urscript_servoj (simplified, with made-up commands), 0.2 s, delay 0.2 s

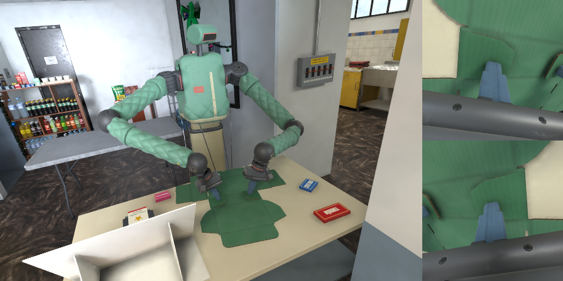R joints 80 36 -102 93 92 -55 54, 805 -69 23, 0 34 -94, 0 -94 -34, 0. L joints 45 30 -51 93 65 -87 47, 805 86 23, 0 -34 -94, 0 -94 34, 0. Torso joints 844. Base. Camera 1653 -168 676, -91 10 -39, 15 98 -10
right: servoj([1.3949, 0.6264, -1.7885, 1.6228, 1.6080, -0.9593, 0.9400])
right: rq_move(255)
left: servoj([0.7850, 0.5252, -0.8909, 1.6280, 1.1431, -1.5192, 0.8123])
left: rq_move(255)
set_torso([0.844])
set_base([0.000, 0.000, 0.0000])

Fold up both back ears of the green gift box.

right: servoj([1.4139, 0.6277, -1.7920, 1.6330, 1.5990, -0.9910, 0.9587])
left: servoj([0.8014, 0.5289, -0.8976, 1.6374, 1.1349, -1.5479, 0.8270])
set_base([0.000, 0.000, -0.0001])
